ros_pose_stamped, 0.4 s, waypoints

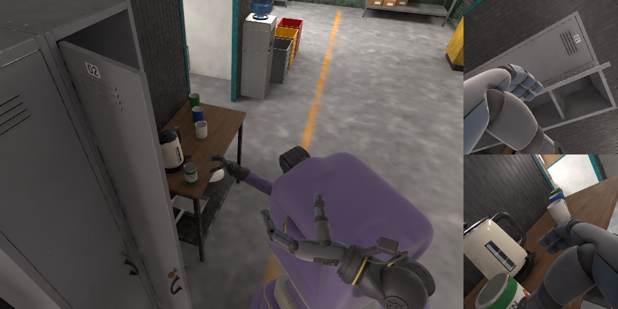R 210 -714 909, 86 -43 -27, -45 -89 -1, 83, tips 17 -11 104, 26 92 106, 7 92 106. L 371 111 1593, -15 -97 17, -95 19 26, 83, tips 17 11 104, 26 -92 107, 7 -92 107. Camera 618 353 2018, -33 -67 -67, -90 43 2
right_pose: {position: {x: 0.2099, y: -0.7138, z: 0.9089}, orientation: {x: 0.774, y: -0.189, z: 0.588, w: 0.137}}
right_gripper: {position: 0.0826}
right_thumb: {thumb_x: 0.0172, thumb_y: -0.0114, thumb_z: 0.1040}
right_index: {index_x: 0.0263, index_y: 0.0920, index_z: 0.1063}
right_middle: {middle_x: 0.0072, middle_y: 0.0920, middle_z: 0.1063}
left_pose: {position: {x: 0.3713, y: 0.1112, z: 1.5928}, orientation: {x: 0.481, y: -0.430, z: 0.418, w: 0.640}}
left_gripper: {position: 0.0826}
left_thumb: {thumb_x: 0.0167, thumb_y: 0.0108, thumb_z: 0.1042}
left_index: {index_x: 0.0263, index_y: -0.0918, index_z: 0.1066}
left_middle: {middle_x: 0.0072, middle_y: -0.0918, middle_z: 0.1066}

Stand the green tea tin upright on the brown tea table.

right_pose: {position: {x: 0.2047, y: -0.7118, z: 0.9130}, orientation: {x: 0.774, y: -0.188, z: 0.589, w: 0.137}}
right_gripper: {position: 0.0825}
right_thumb: {thumb_x: 0.0173, thumb_y: -0.0118, thumb_z: 0.1038}
right_index: {index_x: 0.0263, index_y: 0.0922, index_z: 0.1062}
right_middle: {middle_x: 0.0072, middle_y: 0.0918, middle_z: 0.1062}
left_pose: {position: {x: 0.3713, y: 0.1109, z: 1.5928}, orientation: {x: 0.481, y: -0.430, z: 0.418, w: 0.640}}
